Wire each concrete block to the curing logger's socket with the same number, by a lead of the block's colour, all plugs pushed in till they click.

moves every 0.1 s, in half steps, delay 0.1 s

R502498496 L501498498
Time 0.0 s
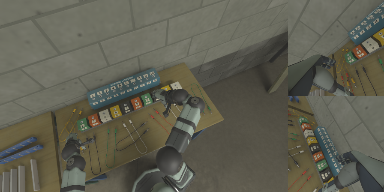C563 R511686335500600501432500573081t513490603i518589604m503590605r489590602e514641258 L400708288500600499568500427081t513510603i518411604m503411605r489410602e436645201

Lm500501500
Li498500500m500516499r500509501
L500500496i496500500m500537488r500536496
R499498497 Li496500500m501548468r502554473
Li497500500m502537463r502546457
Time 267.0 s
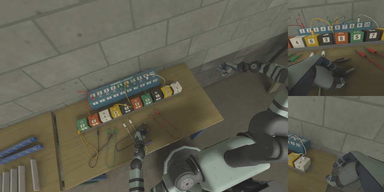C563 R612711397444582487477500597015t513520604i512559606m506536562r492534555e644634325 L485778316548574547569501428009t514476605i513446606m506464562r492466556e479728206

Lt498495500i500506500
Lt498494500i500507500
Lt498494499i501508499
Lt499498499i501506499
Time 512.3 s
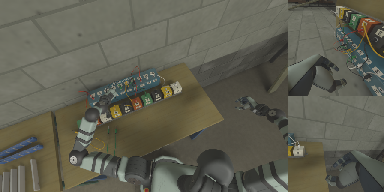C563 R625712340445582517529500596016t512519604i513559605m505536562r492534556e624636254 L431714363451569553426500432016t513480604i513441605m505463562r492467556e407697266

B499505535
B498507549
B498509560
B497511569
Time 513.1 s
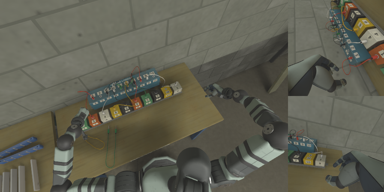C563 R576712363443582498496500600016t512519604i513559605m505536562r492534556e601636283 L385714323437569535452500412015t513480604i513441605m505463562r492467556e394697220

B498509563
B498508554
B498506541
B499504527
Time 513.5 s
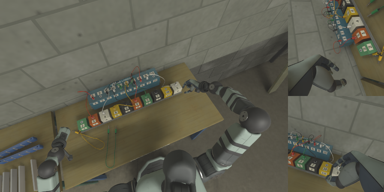C563 R547712369444582488479500598016t512519604i513559605m505536562r492534556e587636293 L366714295432569523468500405015t513480604i513441605m505463562r492467556e393697198

hold
hold
hold
hold
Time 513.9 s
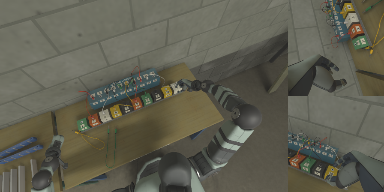C563 R542712369445582486476500597016t512519604i513559605m505536562r492534556e586636294 L364714290431569521471500404015t513480604i513441605m505463562r492467556e393697195

hold
hold
hold
hold
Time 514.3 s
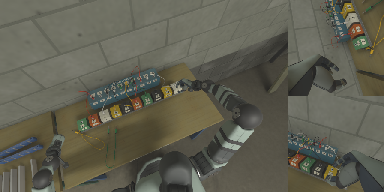C563 R542712369445582486476500597016t512519604i513559605m505536562r492534556e586636294 L364714290431569521471500404015t513480604i513441605m505463562r492467556e393697195

hold
L496496505t500498500i500503500
L487496510502498501500t500496500i500504500
L481498514509492495500i500504500
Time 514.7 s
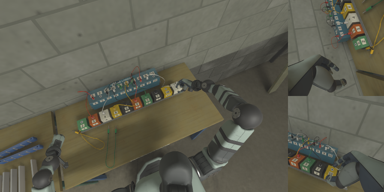C563 R542712369445582486476500597016t512519604i513559605m505536562r492534556e586636294 L363713291431569521471500404014t513479604i513442605m505463562r492467556e393696196

L479502520515484489500i500503499
L480506522519476486500t500501500i500501500
L481510520521472485500t500501500i500501500
L481512520524472484500t500495499i501506499m500500499r500500499
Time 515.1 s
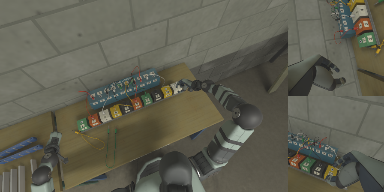C563 R542712369445582486476500597016t512519604i513559605m505536562r492534556e586636294 L358715295434572519485512402010t513477604i513445605m505463562r492467556e392695197

L484516519524474484500t501489497i502511497m500500497r500500497
L484518517524474484500t500499500i500500501m499500500r500499500
L486520518524472484500t500499500i500501500m500500501
L486520518523472486500t499505502i498494502r500500502
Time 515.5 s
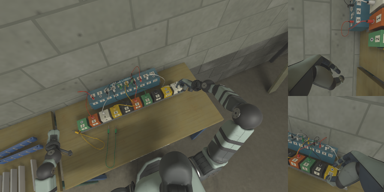C563 R542712369445582486476500597016t512519604i513559605m505536562r492534556e586636294 L355719300439577519507530405002t513471603i514450604m505463561r492466554e392694198

L489522517523472486500
L489524515524472484500
L489524515526472485500i500498500
L491524516524474484500
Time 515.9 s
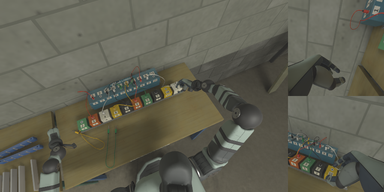C563 R542712369445582486476500597016t512519604i513559605m505536562r492534556e586636294 L352725304444580521533545417008t512475605i513446605m505463562r492466556e391691202

L492526514524474484500
L492526514524472484500
L493526512524472484500
L493526512524472484500
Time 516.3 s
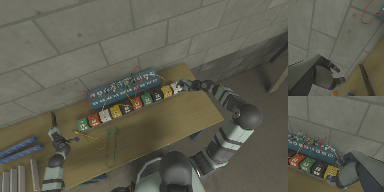C563 R542712369445582486476500597016t512519604i513559605m505536562r492534556e586636294 L350730307448582523552552432008t512476605i513446605m505463562r492466556e390688208

L494528510524472484500e495492543
L495528511524472484500
L495530511524472484500
L495528511524472484500
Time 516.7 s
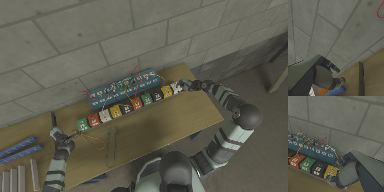C563 R542712369445582486476500597016t512519604i513559605m505536562r492534556e586636294 L348737310453584529572555457008t512476605i513446605m505463562r492466556e390686217

L496530509524472484500
L499530508524472484500
L500530506524472484500
L500530506522472483500
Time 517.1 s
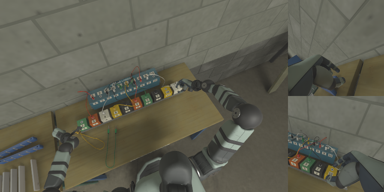C563 R542712369445582486476500597016t512519604i513559605m505536562r492534556e586636294 L348744312457583534584551482008t512476605i513446605m505463562r492466556e390687227

L500532504523470481500
L500532504525470482500
L501532503524472484500
L504532502524472484500
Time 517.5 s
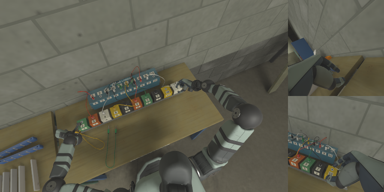C563 R542712369445582486476500597016t512519604i513559605m505536562r492534556e586636294 L348750314459583539590542505008t512476605i513446605m505463562r492466556e391691236

L506530502524472484500
L506530500524472484500
L507532499524470484500
L510532496524470484500e509532530
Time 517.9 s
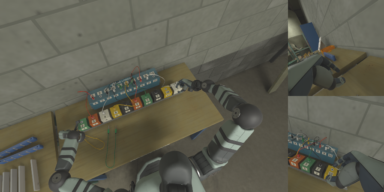C563 R542712369445582486476500597016t512519604i513559605m505536562r492534556e586636294 L348757314460580544591529530008t512476605i513446605m505463562r492466556e393697243

L512530496524472484500e510532523
L512528492524472484500
L513526490524472484500
L514520493521476487500
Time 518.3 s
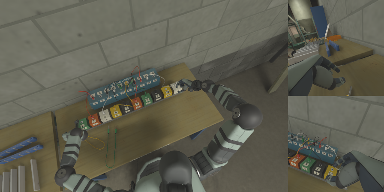C563 R542712369444582486476500597016t512519604i513559605m505536562r492534556e586636294 L351764314459577550585511552008t512476605i513446605m505463562r492466556e395702247

L511512494515482489500
L506506496509490493500
hold
hold
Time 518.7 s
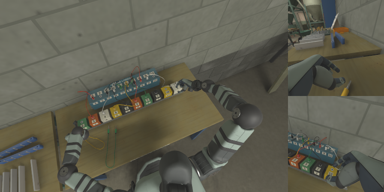C563 R542712369444582486476500597016t512519604i513559605m505536562r492534556e586636294 L352766313459574553579500562008t512476605i513446605m505463562r492466556e395704248

hold
hold
hold
L501496498
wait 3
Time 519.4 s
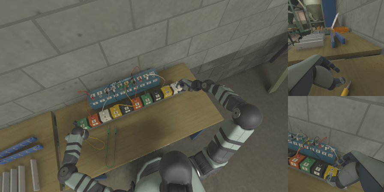C563 R542712369444582486476500597016t512519604i513559605m505536562r492534556e586636294 L352766313459574553579500562008t512476605i513446605m505463562r492466556e395704248

L498510510
L498522521
L497532523
L497536518
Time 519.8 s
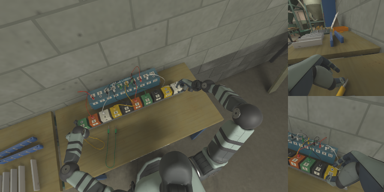C563 R542712369444582486476500597016t512519604i513559605m505536562r492534556e586636294 L352770317459574553579500562008t512476605i513446605m505463562r492466556e397705251

L498536510
L500532504
L502522501
L502516501t500498500i500501500
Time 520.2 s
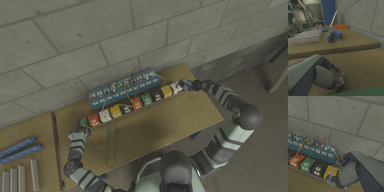C563 R542712369444582486476500597016t512519604i513559605m505536562r492534556e586636294 L351777319459574553579500562008t512476605i513446605m505463562r492466556e399709254

L501510498t500494500i500505500
hold
Lt499494500i500505500
Lt499494500i500506500
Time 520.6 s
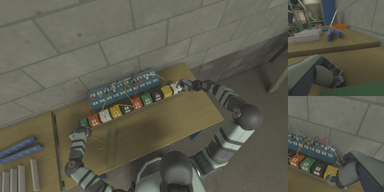C563 R543712369444582486476500597016t512519604i513559605m505536562r492534556e586636294 L351778319458574553579500562002t513471605i513449606m505463562r492466556e399709254

L501502498t499494500i500501500
Lt499494499
Lt500495498i501507498r500500499
L501502498t500491496i502513496m500500498r500500498
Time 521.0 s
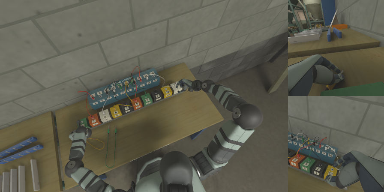C563 R543712369444582486476500597016t512519604i513559605m505536562r492534556e586636294 L351778318458574553579500562000t513467605i513449606m505463562r492466556e399709254

L495502491t500487494i503519493m500500497r500500497
L489500485t501486494
L486500477t501485494i503514494m500500497r500500498
L484498472m500500497r500500498
